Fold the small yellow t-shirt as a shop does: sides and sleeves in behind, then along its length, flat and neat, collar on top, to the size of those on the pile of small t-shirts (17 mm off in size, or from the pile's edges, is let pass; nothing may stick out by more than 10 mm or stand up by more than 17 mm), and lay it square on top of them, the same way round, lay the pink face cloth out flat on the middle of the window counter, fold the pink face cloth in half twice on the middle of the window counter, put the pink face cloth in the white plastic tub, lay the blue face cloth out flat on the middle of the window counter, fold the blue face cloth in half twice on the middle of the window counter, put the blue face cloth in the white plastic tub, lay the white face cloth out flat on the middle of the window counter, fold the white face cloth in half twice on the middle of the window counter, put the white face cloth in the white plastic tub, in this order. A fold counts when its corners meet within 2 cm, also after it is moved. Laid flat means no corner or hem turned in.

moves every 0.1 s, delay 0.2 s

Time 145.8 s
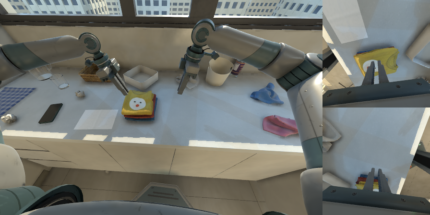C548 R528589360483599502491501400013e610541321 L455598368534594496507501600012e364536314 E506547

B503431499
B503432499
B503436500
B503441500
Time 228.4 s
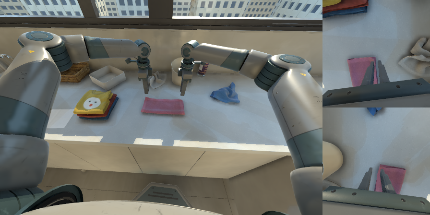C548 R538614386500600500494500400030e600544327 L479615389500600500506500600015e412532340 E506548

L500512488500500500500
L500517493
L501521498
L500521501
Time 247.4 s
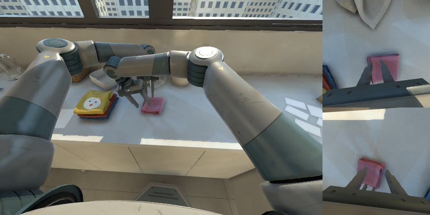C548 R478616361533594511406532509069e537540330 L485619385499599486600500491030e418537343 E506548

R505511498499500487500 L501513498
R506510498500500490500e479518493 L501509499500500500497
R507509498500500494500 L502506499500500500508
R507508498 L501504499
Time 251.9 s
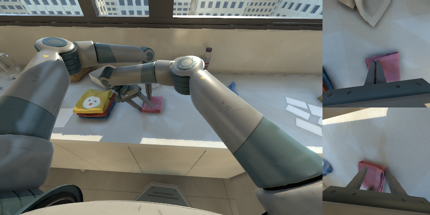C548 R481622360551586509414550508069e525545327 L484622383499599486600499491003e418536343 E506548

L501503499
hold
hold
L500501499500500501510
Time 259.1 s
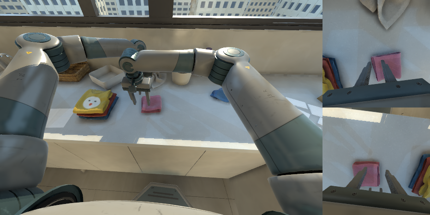C548 R476610359502599514400500510069e558541333 L475614385503599486600498504034e410533340 E506548

L500509497501498493495
L500511498501498493500
L500512498500498493500
L501513498500499494500
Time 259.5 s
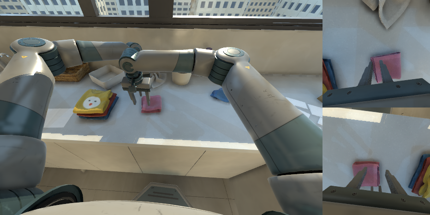C548 R476610359502599514400500510069e558541333 L475617385511599487599490506025e405535338 E506548

L501514498
L501513499
L501513499500500499500
L501508499501500499497
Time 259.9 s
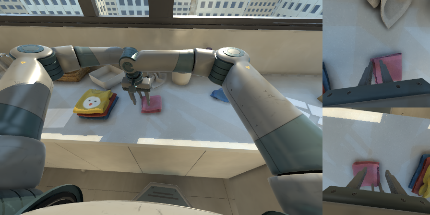C548 R476610359502599514400500510069e558541333 L475622385517598487598484507025e401540337 E506548

L501504499501500499496
hold
L501500498500500500503
hold
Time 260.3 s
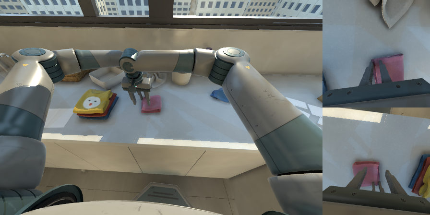C548 R476610359502599514400500510069e558541333 L475624385518598488598483507021e400542337 E506548

hold
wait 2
L500500499500500498496
L499500499500500495492e492503496
L497500499500500493500
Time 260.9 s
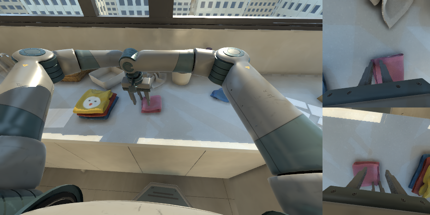C548 R476610359502599514400500510069e558541333 L475624385518598488598483507024e400542337 E506548

L497500499501500492500
hold
L499500499
hold
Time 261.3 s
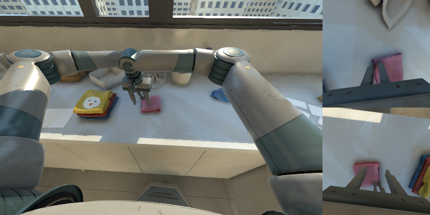C548 R476610359502599514400500510069e558541333 L474624385525596488597476507017e397543335 E506548

hold
hold
hold
L498493498500500500503
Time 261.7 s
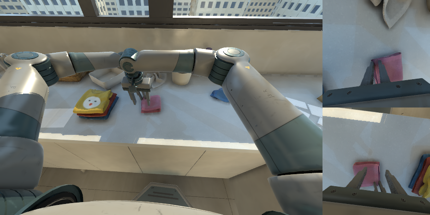C548 R476610359502599514400500510069e558541333 L474624385527595488596473507017e395544335 E506548

L497488498500500501506
L495487499500500504500
L494490499501500507500
L493494500501499510500
L492495500502499512505
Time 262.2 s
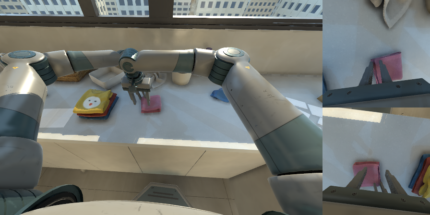C548 R476610359502599514400500510069e558541333 L473622385526596488596474507023e395543334 E506548

L492496500502499513500
L493497500502500513500
L495498500501500512500
L497500499501500511500e519492507
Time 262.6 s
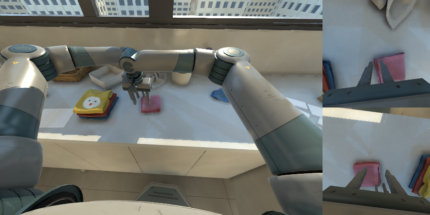C548 R476610359502599514400500510069e558541333 L470620385514598490599486507028e398539336 E506548

L499507499
L500514499500500504503
L501513499
hold
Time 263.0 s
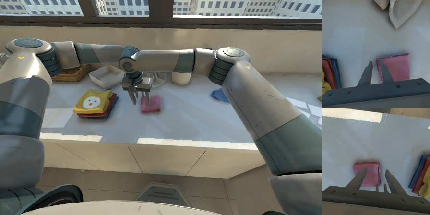C548 R476610359502599514400500510069e558541333 L469621385502600491600499507028e403536338 E506548

hold
L501499498501500500503
L502496498500500500500
L503492499499500500506
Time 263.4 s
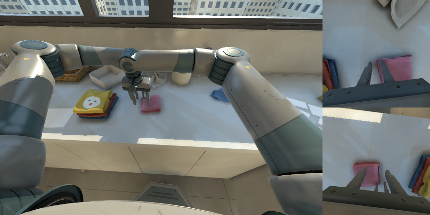C548 R476610359502599514400500510069e558541333 L469624385501600491600500507030e404537338 E506548

L505487499498500500500
L507483500498500500507e512492504
L508480500498500500500
L508479500498500500504
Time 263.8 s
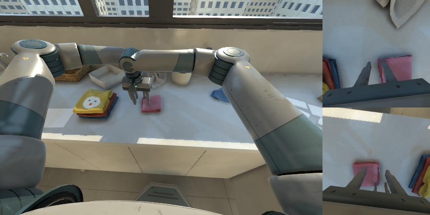C548 R476610359502599514400500510069e558541333 L469622385501600490600500507039e405537338 E506548

L507481499498500500500
L506485499498500500500
L504490499
hold
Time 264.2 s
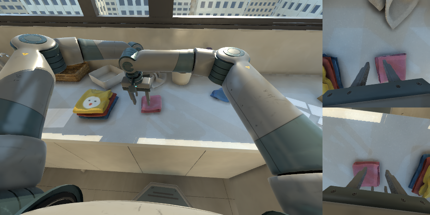C548 R476610359502599514400500510069e558541333 L472616385501599488600500507050e407533339 E506548

hold
hold
R508498498499499502494 L502500498500500499497
R515497498498498504485 L503502498500500498492
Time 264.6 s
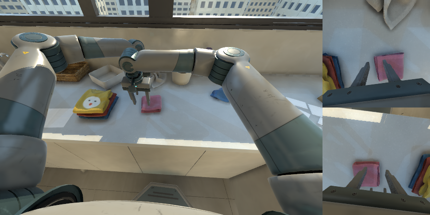C548 R476610359502599514400500510069e558541333 L472614385501599486600500507050e408532339 E506548

R523496498496498506500 L505503497500500496500
R526496499495497508490 L506504497500500496495
R529497500494496509500 L506505497501500495500
R529498501493496509487 L505506497501500494500
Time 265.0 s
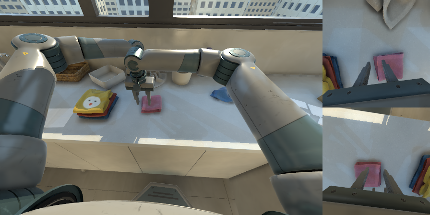C548 R480609359498599512400497508054e564542333 L473614385503599486600498507042e408533339 E506548

R528498503493496510500e543512495 L504506497501500494500
R526498506493495511487e540513494 L503506498501500493500
R525500512495495512500e538517494 L501506498500500493500
R523501518497494512489 L501506499500500493497
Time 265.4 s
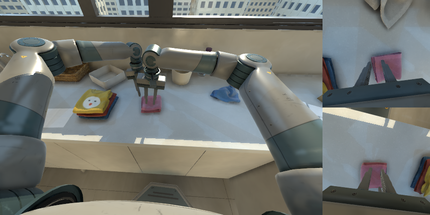C548 R489609359487599504401487504031e579546332 L475617385509599487599491507037e404536338 E506548

R521503526499494513500 L501506499500500493500
R518505532500494512495 L501506499501500493500
R514507535501495510500 L501506498501500493500
R509509533501496508500 L500507499501500494500
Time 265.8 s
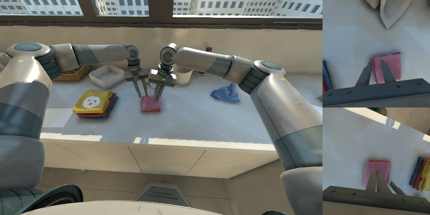C548 R496609365473596498404473498005e591551330 L475619385517598487598483507034e400539337 E506548

R504510531 L500507499
R501511528 L501508499500500497500e499507500
R499511524 L501508498e501505501
R499510520 L500508498
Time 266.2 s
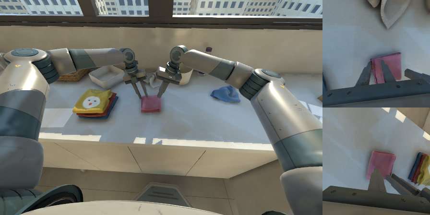C548 R500612377463593497407463494000e594558329 L475621385524596488597477507034e396542335 E506548

R499507513
hold
L501500499
hold
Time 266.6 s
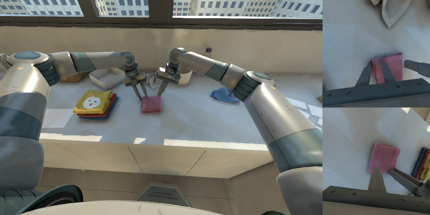C548 R500617384463593497408463493000e589560330 L475625384526596488597475507034e396544335 E506548

hold
L501500499501500498497
L500499499501500495495
L499499499501500493500
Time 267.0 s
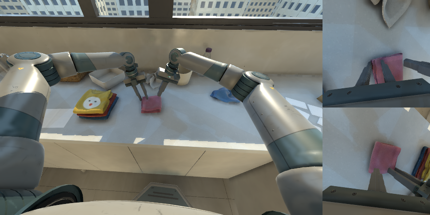C548 R499617385463593497407463493000e588560330 L475625384526596488597475507034e396544335 E506548

L498499499500500493496
L498500499501500493500
L498499499501500492496
L498499498501500491500
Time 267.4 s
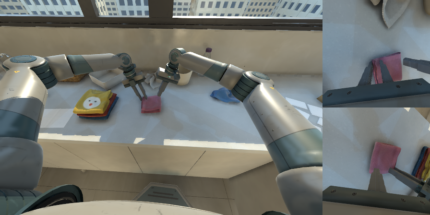C548 R499617385463593497407463493000e588560330 L474625384533594488594468506026e393547334 E506548

L498500498501500490500
hold
L499499499500500496500
hold
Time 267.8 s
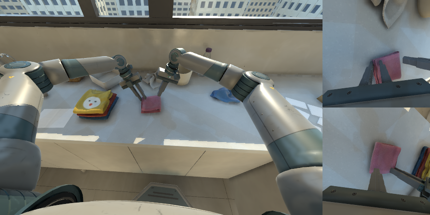C548 R499617385463593497407463493000e588560330 L474625384542590489591458506022e387550331 E506548

L501500499
L501500499
hold
R502499499500500499500
R504499500500500497500
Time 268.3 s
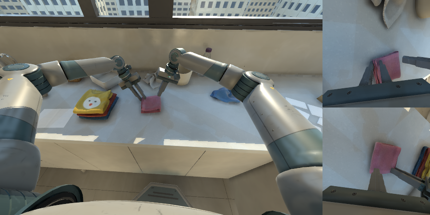C548 R499617385463593497407463493000e588560330 L473625384545589489589456506022e386551330 E506548

R506500501501500495500
R507501502501499493500
R507503501501499492500
R506506501501499491500
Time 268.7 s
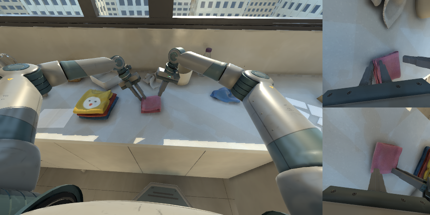C548 R501617385466594497406466493000e588559330 L473625384545589489589456506022e386551330 E506548

R505509500501499492500
R503510500501499493500
R503512500501500495500
R501515499
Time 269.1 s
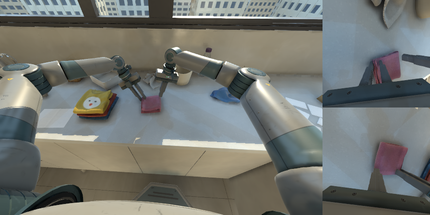C548 R502620386476597498403476492000e584557331 L473625384545589489589456506022e386551330 E506548

R501514499
hold
R501503499
hold
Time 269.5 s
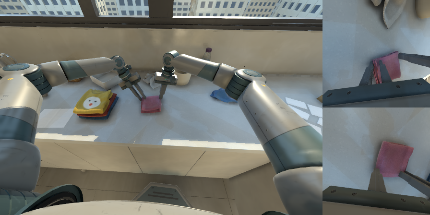C548 R503624386479598498403479492000e582559332 L473625384545589489589456506022e386552330 E506548

hold
hold
R501501499 L500499499500500506500
R501502499 L500499499499500511503
Re498503500 L500498499499500514500e523482514
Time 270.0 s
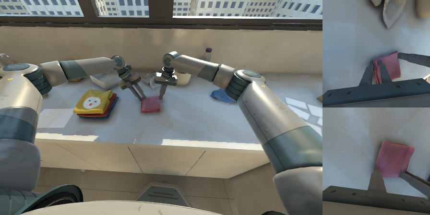C548 R503625386479598499403479492000e582559332 L473625384545589489590456506022e386551330 E506548

L499499499499500515508
L498498499499500517500
L497498498499500519508
L495497498499500516500
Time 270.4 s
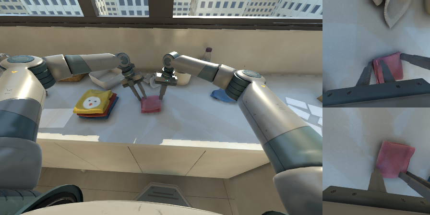C548 R503625386479598499403479492000e582559332 L473625384531594488595470507033e391546333 E506548

L495496498499500511500
R501498498 L496495499500500506500
R501494498 L498493499
R504486499 L500491499
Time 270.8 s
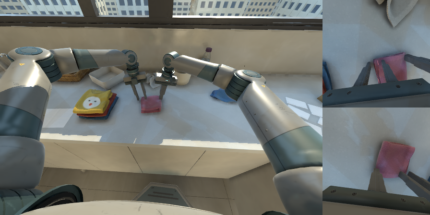C548 R503625386479598498403479492000e582559332 L471624384514598487599487507041e399541336 E506548

R507479499500500499510 L501489499500500501503
R511473498500500498508 L501488499500500502500
R514471494500500497516e504480501 L502487499500500504505
R516472488500500495500e508480499 L502486499500500505500
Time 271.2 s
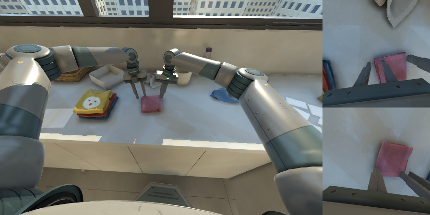C548 R504621386480598498402479492010e583557331 L471621384512598487599488507044e400539336 E506548

R517476481500501494517e512480498 L502486500499500506500
R516479475501501494500 L502487500499500506500
R515483470500501494506 L502489500499500506504
R513487470500501495500 L503490500500500505500
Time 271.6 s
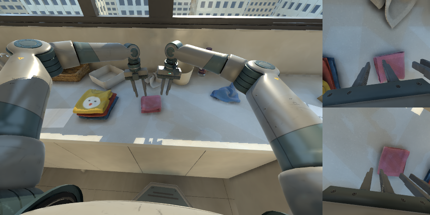C548 R509612382485599499401485492024e586551331 L471617384507599487600494507046e402536337 E506548

R512491472500501496500 L502492500
R508494481500500497500 L502494500500500502500
hold
hold
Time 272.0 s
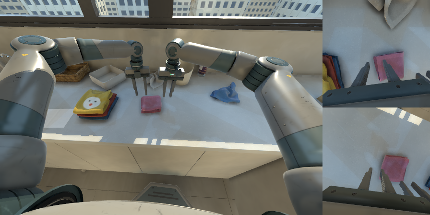C548 R513608373491600500401491493030e592547330 L472615385502599486600499507050e406534339 E506548

hold
hold
hold
hold
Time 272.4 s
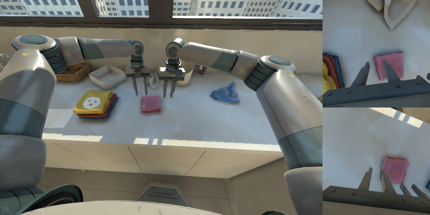C548 R514608371492600500401492493030e593546329 L472614385501599486600500507050e407534339 E506548

R500499498
hold
hold
R500499499
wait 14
R495499499 L492492499502498499503
R489500500500499499504 L483484499503496498505e483491491
R483501500500499498500e479499505 L473476499505494497500
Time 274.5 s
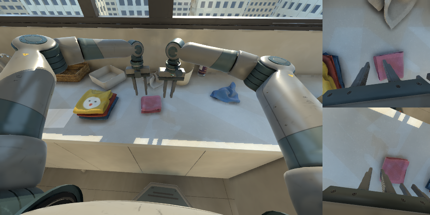C548 R513608371492600499401492493030e593546329 L472614385501599486600500507050e407534339 E506548

R480502500500499496505 L468473498505492497504
R478503501501499496500 L465472497506491496500
R476505501501498496503 L463472495506490496500
R475507501501498496500 L462473493505488496500
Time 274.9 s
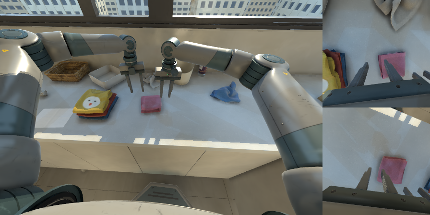C548 R509608372494600499401494492037e587545331 L464607385505599491599497513059e398529334 E506548

R475509501501498496500 L463474492503485496500
R475512501 L464477489501483497500e469494476
R475514502 L467480487499482498500e473494477
R477517501 L473484485498482498500e478494480
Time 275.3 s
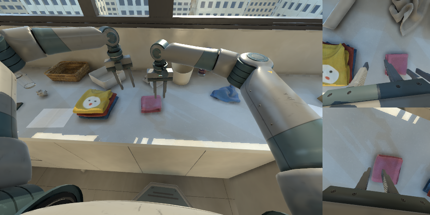C548 R500610372499600500401499490040e576545333 L452599384510599498596490526059e384526325 E506548

R481519500 L480486484497482499500
R488520500 L486488484497483499500
R495520500 L491490484497484500500
R499519499 L496492486498486500500
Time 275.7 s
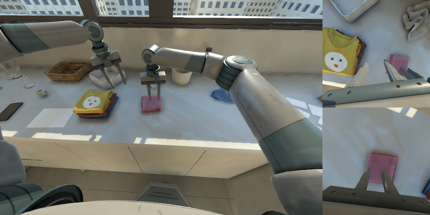C548 R492616373500600500401500489040e568548334 L442593379514599499588488546059e375524317 E506548

R501517498 L498493488498489501500
R501510499 L500496491499493500500
R501505499 L500497495
hold
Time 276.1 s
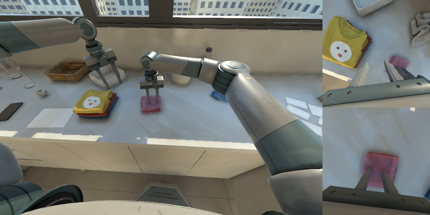C548 R491623374500600500401500489040e566552334 L439590375514599499579490561059e371523313 E506548

hold
L501499499
hold
R501500497500498500500 L501499498500499501500
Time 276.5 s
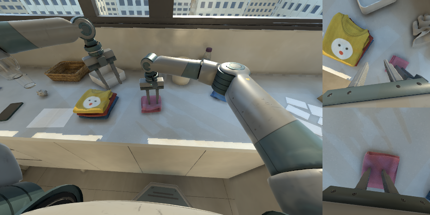C548 R491624374500600500401500489039e566553334 L439590374514599499577490563059e370523313 E506548

R501500494500495500500 L502499498500497501500
R501500491500493500500e501499500 L503498498500496501503
R502501488500491500500e503499500 L503498497501495500500
R502501486500489500500e504499500 L503497496501494500500
R503501485499488500500 L503498496501493500500
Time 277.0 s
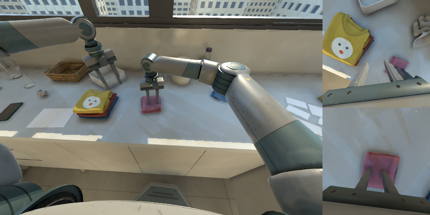C548 R491624373500600500401500485039e567553334 L439590374514599499575490565062e371523313 E506548

R503500483499487500500 L504498496501492501500
R504500482499486500500 L504498497501492501500
R504501480500485500500 L505498496502491501500
R504501479500484500500 L504498496502491501500
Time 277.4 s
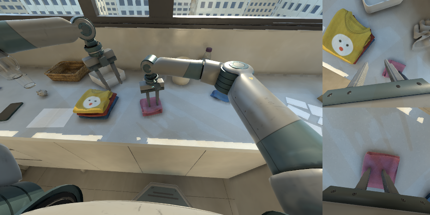C548 R491624369500600500404500472039e569552334 L440589373513599501570490571062e370522312 E506548

R504501478500483500500 L504498495501490501500
R504501477499482499500 L505498495501490501500
R505501475499482499500 L505498495501489500503e502494500
R505501474499482500500 L506497495502489500500
